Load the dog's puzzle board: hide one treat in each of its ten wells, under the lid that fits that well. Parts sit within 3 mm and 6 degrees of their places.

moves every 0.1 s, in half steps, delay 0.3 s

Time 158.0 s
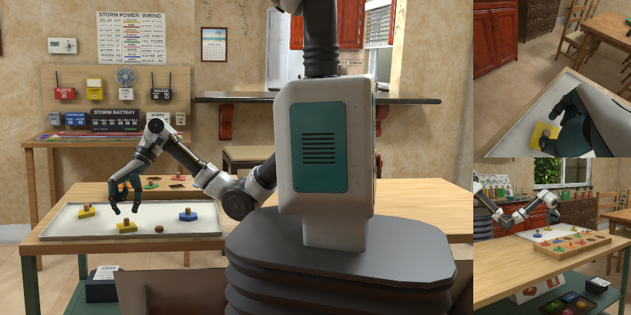C512 R430599547513593465406500465016t515525625i515569625m507544574r490540566l478540559e509588542

R501514498
R501530498
R503536499
R501526498t500506500i500495500
R501514498
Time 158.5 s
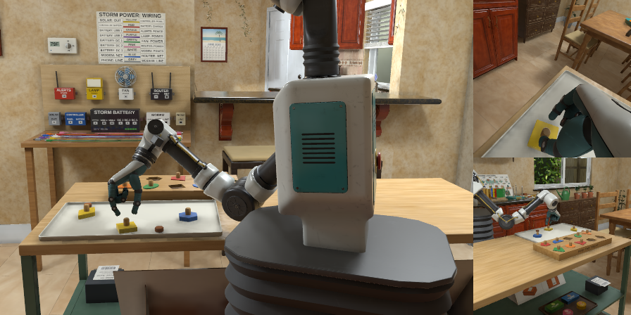C512 R429602547514593465406500465016t515525625i515569625m507544574r490540566l478540559e509589541

R502506496t500506500i500495500
Rt500505500i501495500
Rt500505500i501495500
Rt500505500i501495500
R501498498t500503499i500497499
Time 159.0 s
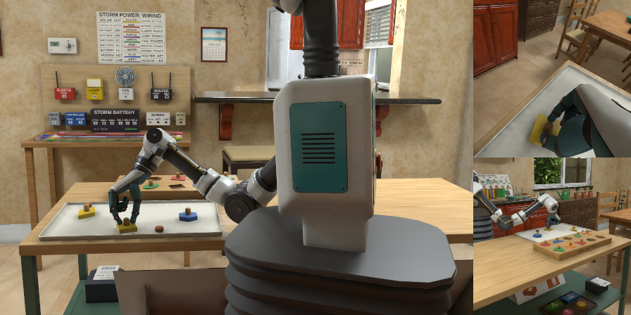C512 R429606547513593465406500465007t515532625i515563625m507544574r490540566l478540559e511590540

Rt501508497i501492497m500500498r500500498l501500499
R501490498t501513495i502487495m500500497r500500497l501500497
R501478498t501514495i502487495m500500497
R504458502500502500500t501514495i502487495m500500497r500500497
R505440509500506500500i502487496m500500497r500500497l500500498
R511428526500516500500m500500497l500500498
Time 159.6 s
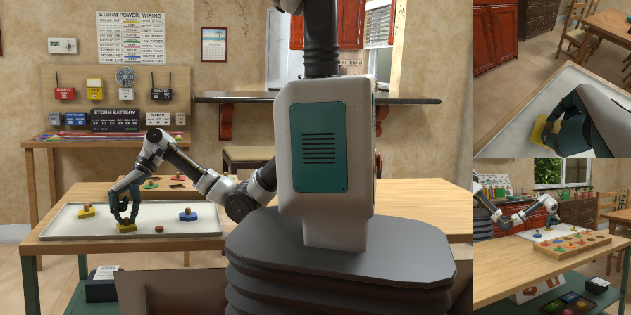C512 R429605547513593465406500465003t515534624i516560625m507544572r490540563l479540557e510590541

R517424548500528500500m500500497r500500497l500501498
R525440569500540500500
R533462587500550500500i502486495m500500497r500501497l500501498
R537486598500556500500
R538494605500558500500m500500497r500501498l500501498
